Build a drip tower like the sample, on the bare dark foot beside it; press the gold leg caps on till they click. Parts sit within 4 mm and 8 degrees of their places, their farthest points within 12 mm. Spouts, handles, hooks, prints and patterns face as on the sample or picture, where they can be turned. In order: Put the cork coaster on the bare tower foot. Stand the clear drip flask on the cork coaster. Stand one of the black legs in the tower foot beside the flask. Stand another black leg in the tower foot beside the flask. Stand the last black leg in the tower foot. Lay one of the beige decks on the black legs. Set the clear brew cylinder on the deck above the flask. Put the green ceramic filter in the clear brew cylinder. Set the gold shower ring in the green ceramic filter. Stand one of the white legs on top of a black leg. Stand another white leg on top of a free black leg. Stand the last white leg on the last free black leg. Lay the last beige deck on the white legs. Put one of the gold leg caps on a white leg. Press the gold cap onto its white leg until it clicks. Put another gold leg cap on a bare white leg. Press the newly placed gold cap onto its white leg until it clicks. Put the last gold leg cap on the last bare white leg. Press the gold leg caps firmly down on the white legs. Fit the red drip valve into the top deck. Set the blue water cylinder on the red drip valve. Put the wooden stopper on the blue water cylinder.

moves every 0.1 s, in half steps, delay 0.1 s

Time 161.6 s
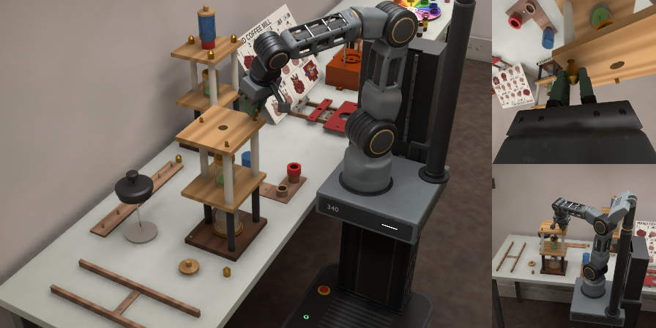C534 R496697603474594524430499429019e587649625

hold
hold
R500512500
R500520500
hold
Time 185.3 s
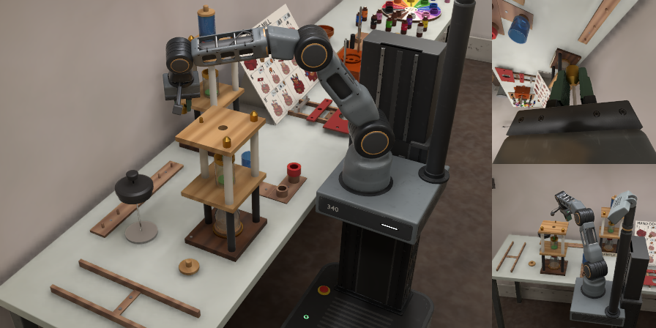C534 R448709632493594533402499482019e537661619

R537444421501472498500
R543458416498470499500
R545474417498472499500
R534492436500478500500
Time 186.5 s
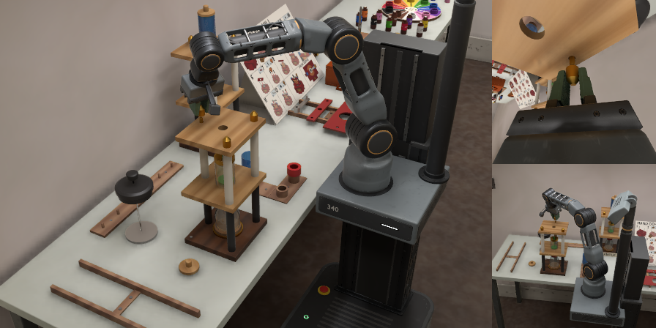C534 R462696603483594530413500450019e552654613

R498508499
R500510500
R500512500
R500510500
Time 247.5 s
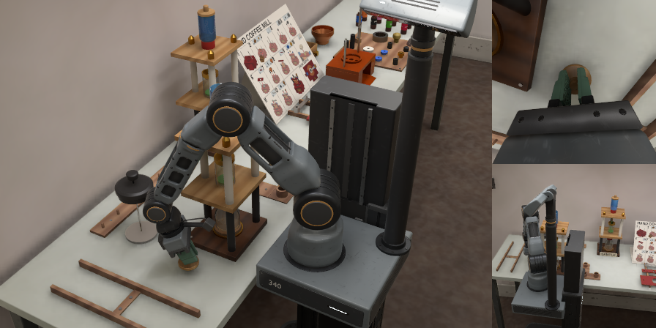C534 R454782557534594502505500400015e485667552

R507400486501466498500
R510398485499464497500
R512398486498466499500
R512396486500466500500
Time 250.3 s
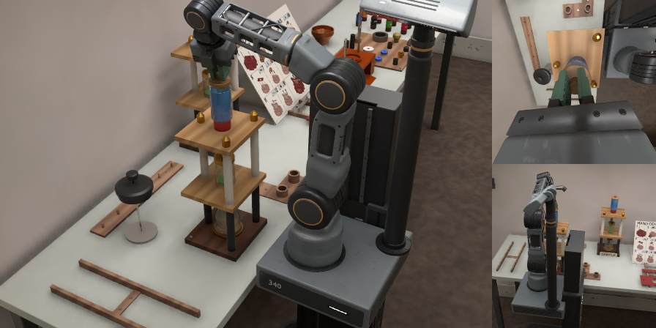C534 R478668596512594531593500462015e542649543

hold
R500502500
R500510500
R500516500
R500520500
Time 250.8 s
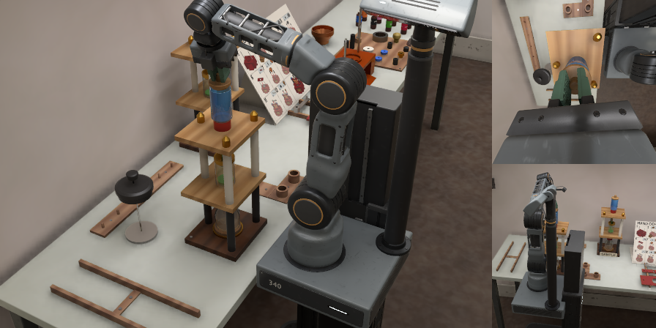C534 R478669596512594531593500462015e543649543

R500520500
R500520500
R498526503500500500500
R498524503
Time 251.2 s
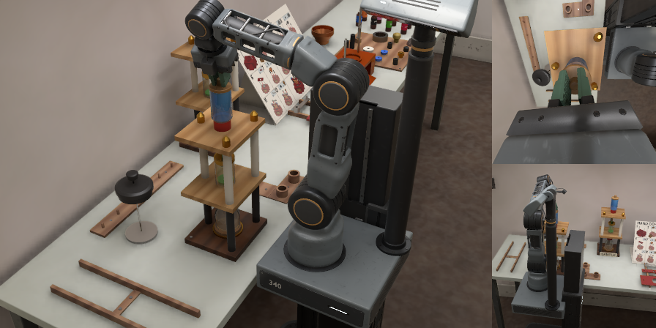C534 R478672596512594531593501462015e544649542

R498526503
R497530505
R497534505
hold
hold
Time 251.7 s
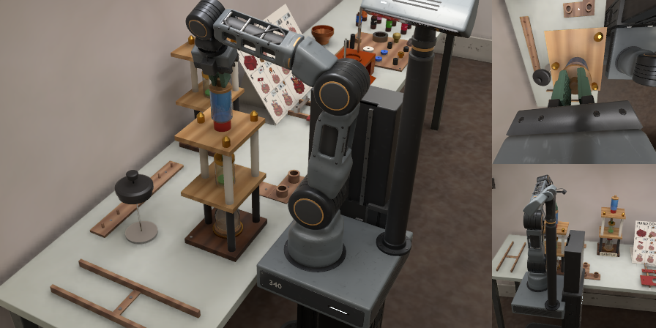C534 R478672596511594532593502462015e544649542

hold
R497536505
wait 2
R499518502
R500504500498500499510
R503500499
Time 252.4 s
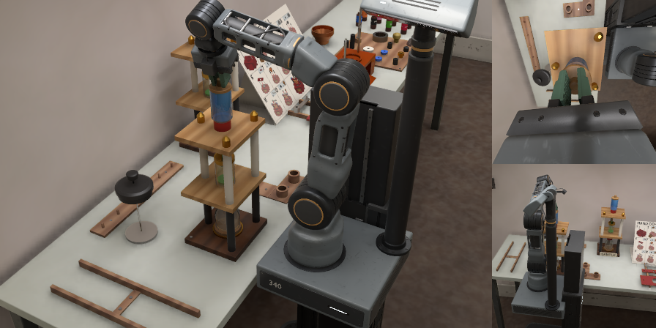C534 R478672596512594531593501462015e544650542

hold
hold
hold
hold
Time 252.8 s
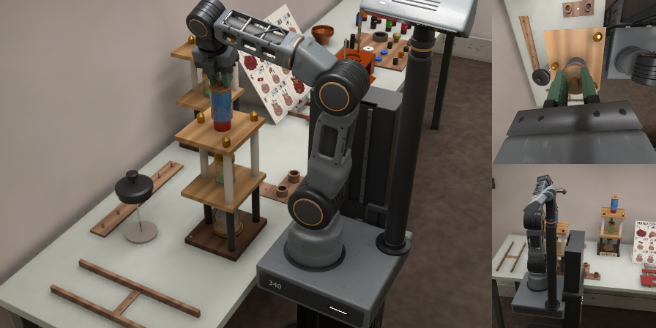C534 R478672596512594531593501462025e544650542

R498498499
R498488496
R496478492
R499468487
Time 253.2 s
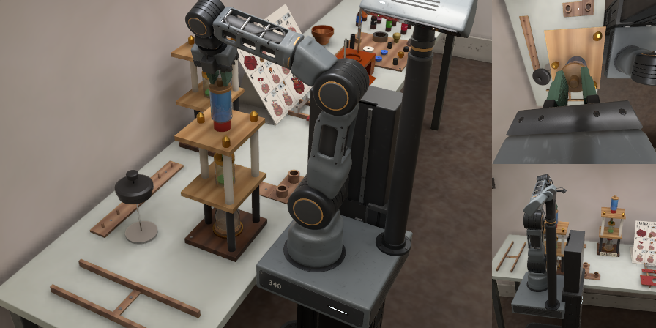C534 R478670595512594531593501462025e544650542

R504462483500500500540
R525460478500500500540
R548464472500500500540
R565472469500500500540
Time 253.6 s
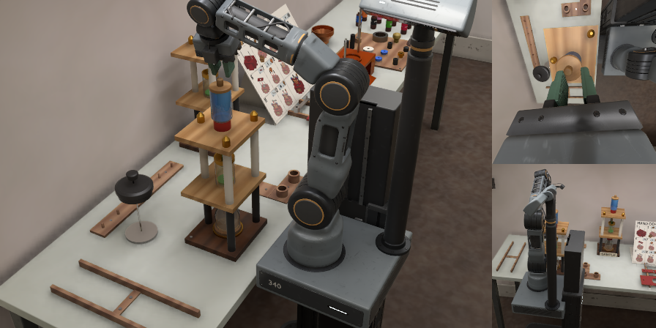C534 R481662591512594531593501462027e544650542

R568480471500500500540
R552486480499500497540
R534490489499500497540
R515496496500502500536
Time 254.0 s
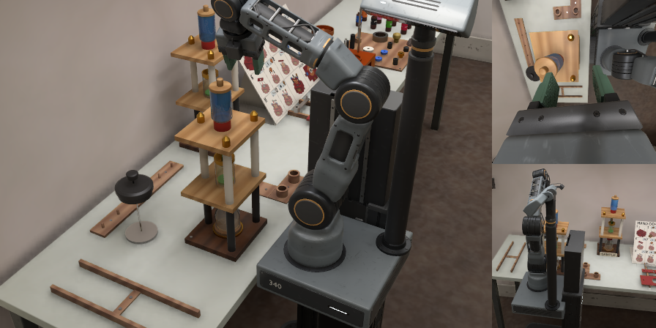C534 R494657585512594531593501462063e554652538

R504500498
hold
hold
hold
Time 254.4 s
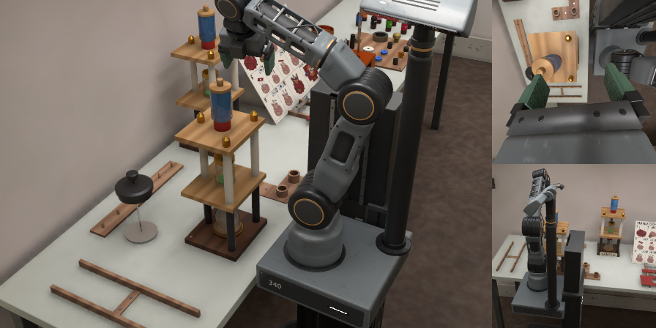C534 R496657585512594531592501462094e556652537

hold
hold
hold
hold
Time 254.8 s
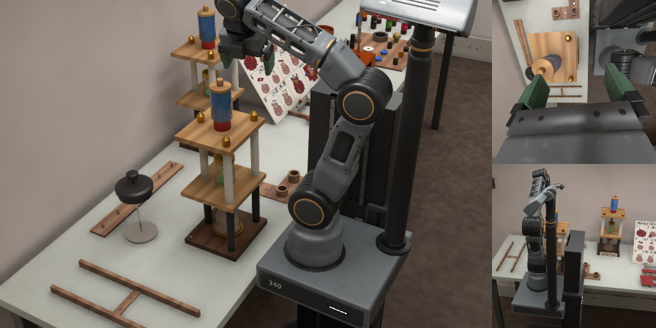C534 R495657585512594531592501462094e556652537

hold
hold
hold
hold
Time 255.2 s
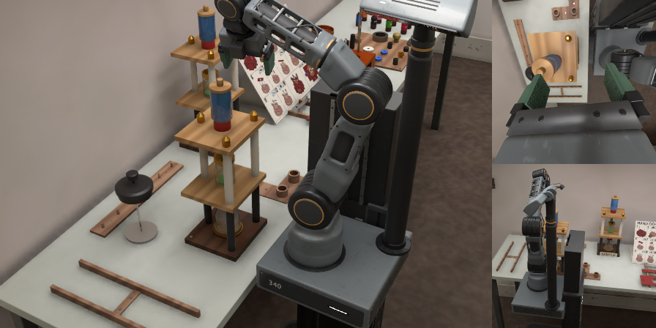C534 R495657585512594531592501462094e556652537

done
